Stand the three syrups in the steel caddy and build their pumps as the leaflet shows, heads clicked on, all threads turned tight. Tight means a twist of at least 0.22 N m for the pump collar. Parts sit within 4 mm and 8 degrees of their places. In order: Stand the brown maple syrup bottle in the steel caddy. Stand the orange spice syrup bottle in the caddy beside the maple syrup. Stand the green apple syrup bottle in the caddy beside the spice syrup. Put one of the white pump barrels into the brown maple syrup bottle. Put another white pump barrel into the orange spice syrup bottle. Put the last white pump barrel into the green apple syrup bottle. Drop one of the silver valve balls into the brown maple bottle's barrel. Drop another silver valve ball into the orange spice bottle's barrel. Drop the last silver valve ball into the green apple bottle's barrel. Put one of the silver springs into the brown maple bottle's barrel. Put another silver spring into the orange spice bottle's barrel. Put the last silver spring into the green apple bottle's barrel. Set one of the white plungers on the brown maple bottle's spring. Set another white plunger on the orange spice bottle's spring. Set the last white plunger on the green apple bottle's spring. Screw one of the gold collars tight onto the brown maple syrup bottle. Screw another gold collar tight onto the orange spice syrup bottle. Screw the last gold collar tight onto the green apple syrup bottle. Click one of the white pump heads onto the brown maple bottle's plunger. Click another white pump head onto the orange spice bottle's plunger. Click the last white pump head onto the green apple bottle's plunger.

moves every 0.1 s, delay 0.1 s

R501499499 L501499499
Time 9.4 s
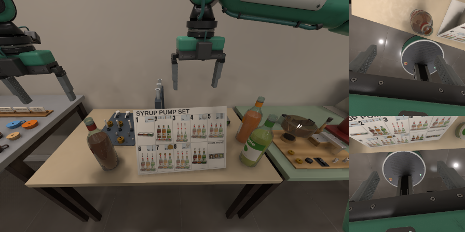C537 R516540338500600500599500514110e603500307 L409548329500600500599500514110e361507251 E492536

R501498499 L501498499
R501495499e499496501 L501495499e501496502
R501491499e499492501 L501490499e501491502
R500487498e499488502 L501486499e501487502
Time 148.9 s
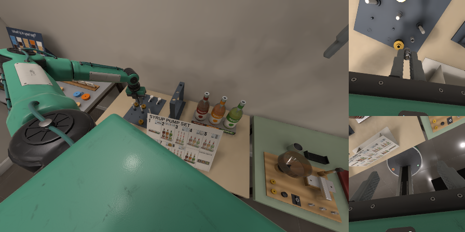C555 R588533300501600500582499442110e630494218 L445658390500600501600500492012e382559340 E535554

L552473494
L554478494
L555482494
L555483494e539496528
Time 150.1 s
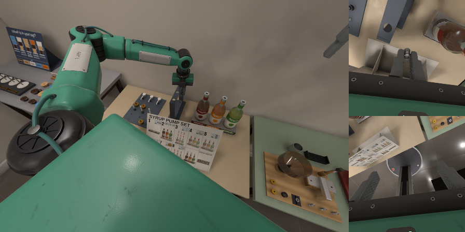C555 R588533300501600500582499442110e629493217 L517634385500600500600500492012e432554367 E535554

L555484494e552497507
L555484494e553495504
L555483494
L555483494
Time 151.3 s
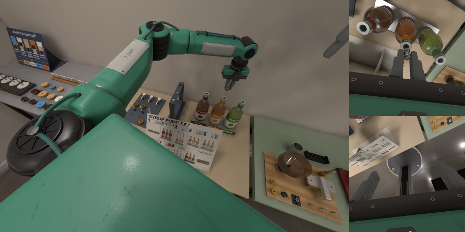C555 R587533300500600500582500442110e629493217 L573622381500600500600500492012e483553364 E535554

hold
hold
hold
hold
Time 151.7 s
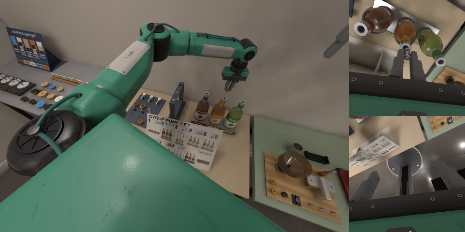C555 R587533300500600500582500442110e629493217 L573623381500600501600500492012e483553364 E535554

hold
L497499500
hold
hold
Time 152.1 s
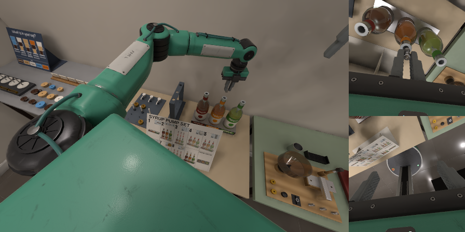C555 R587533300500600500582500442110e629493217 L573623381500600500600500492012e482553364 E535554

hold
L499504493
L499509489
L499514491
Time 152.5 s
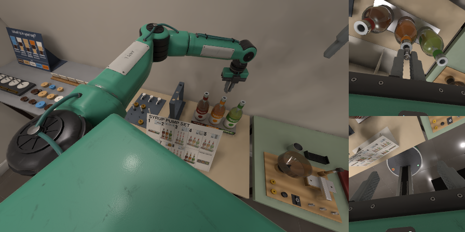C555 R587533300500600500582500442110e629493217 L573625379500600501600500492012e482554364 E535554

L499515496499500500500
L499513499
L499510500
L499508499
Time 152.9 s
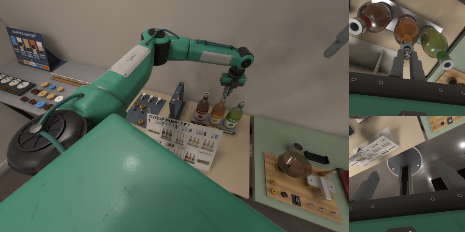C555 R587533300500600500582500442110e629493217 L573631378500600499600500492012e483557364 E535554

L499506499
L499506499
L500506499
hold
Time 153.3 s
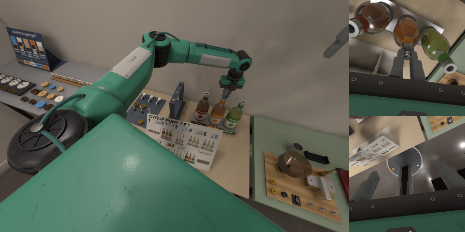C555 R587533300500600500582500442110e629493217 L573634378500600500600500492012e483559364 E535554

hold
hold
L498499500501500500518
hold
L499499499
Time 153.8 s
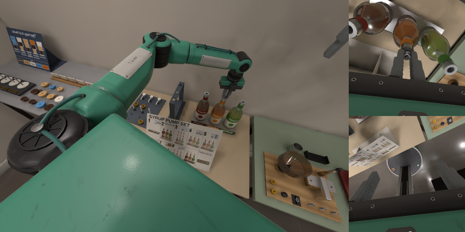C555 R587533300500600500582500442110e629493217 L573635378500600500600500492012e483559364 E535554

hold
hold
hold
hold
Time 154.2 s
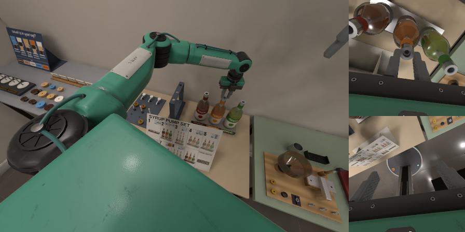C555 R587533300500600500582500442110e629493217 L573635378500600500600500492030e483559364 E535554

hold
L499498499
L499493499e501494499
L498486500
L492477500
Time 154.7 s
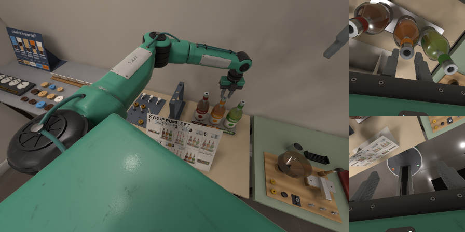C555 R587533300500600500582500442110e629494217 L573633378500600500600500492030e483557364 E535554

L483474499
L468482501
L455496502
L447506503e453499508
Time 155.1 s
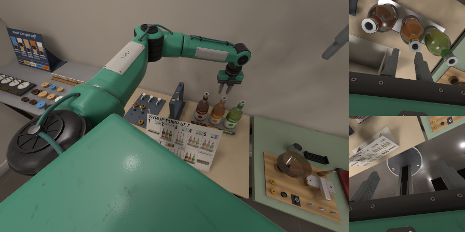C555 R587534300500600500582500442110e629494217 L563625378500600501600500492030e469554368 E535554

L444511503e451502506
Re500498503 L443513503e449504503
L442513502e450505500
L442513502e450506497
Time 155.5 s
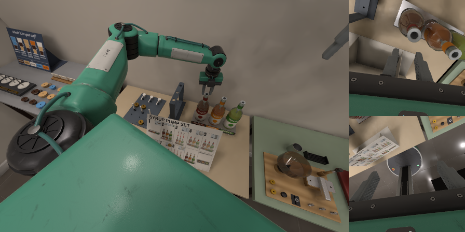C555 R587534300500600500582500442110e629494217 L539631380500600501600500492030e446555369 E535554

L442512502e451504494
L442513502e450504491
L442513503e451505488
L443513503e454504486
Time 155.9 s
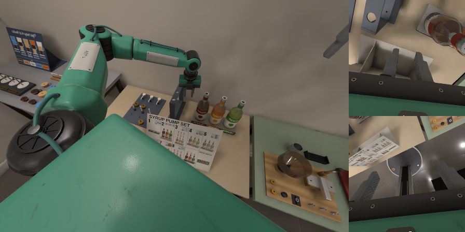C555 R587533300500600500582500442110e629493217 L513636381500600500600500492030e422556365 E535554

L443512502
L443512502
L443513502
L444515502
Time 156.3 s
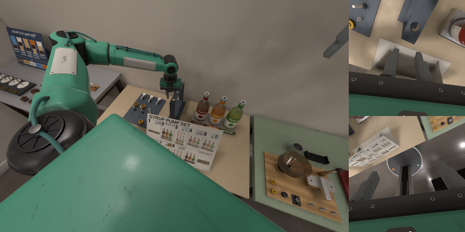C555 R588533300500600500582500442110e629493217 L488642382500600500600500492030e401558356 E535554

L444518502
L447523502
L450529502
L456536502
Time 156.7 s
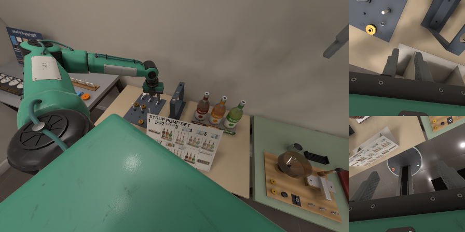C555 R588533300501600500582500442110e630493218 L464651384500600500600500492030e387560345 E535554

L463543501e494503495
L472548501
L479551501
L487548499
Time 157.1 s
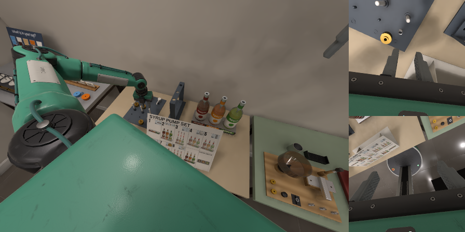C555 R588533300501600500582500442110e630493218 L449672385500600499600500492030e387563345 E535554

L493542499
L497530499
L499518498
L500506498
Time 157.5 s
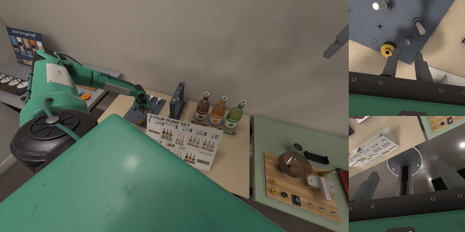C555 R588533300501600500582499442110e630493217 L446689385500600500600500492030e392568348 E535554

hold
hold
hold
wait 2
L501498499
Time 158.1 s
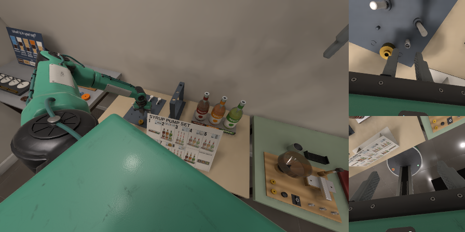C555 R588533300501600500582500442110e630493217 L446689384500600500600500492030e392568348 E535554

hold
hold
L501499499
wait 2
L500503498
L501508498e507501505
L501515499
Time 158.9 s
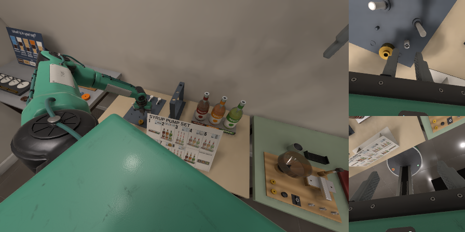C555 R588533300501600500582500442110e630494217 L446691384500600500600500492030e394569350 E535554

L500520500
L499519498
L500514498
L500510499
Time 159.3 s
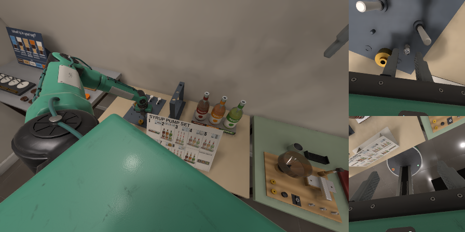C555 R588533300501600500582500442110e630493217 L446699384500600500600500491030e398572352 E535554

L501507499
L501503499
L500500499
hold
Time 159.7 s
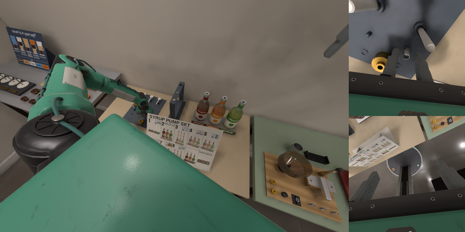C555 R588533300501600500582500442110e630493217 L447702385500600500600500491030e399574352 E535554

hold
L500499499500500499470
hold
hold
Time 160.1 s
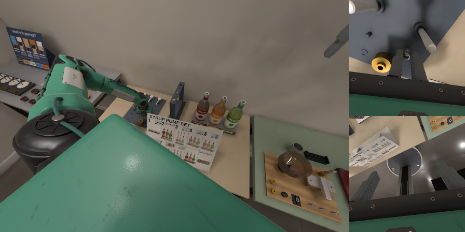C555 R588533300501600500582500442110e630493217 L446702385500600500600499491012e399574352 E535554

hold
L501495498
L500488498
L501476499
L501462499
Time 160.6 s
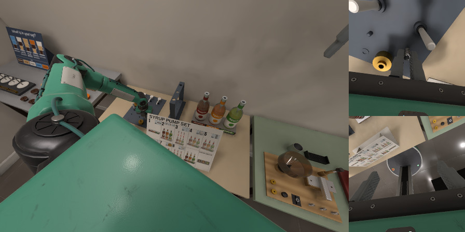C555 R588533300501600500582499442110e630493217 L446699384500600500600499492012e396571351 E535554

L503452498e483479491
L506444498500500501500
L513440498
L519441497
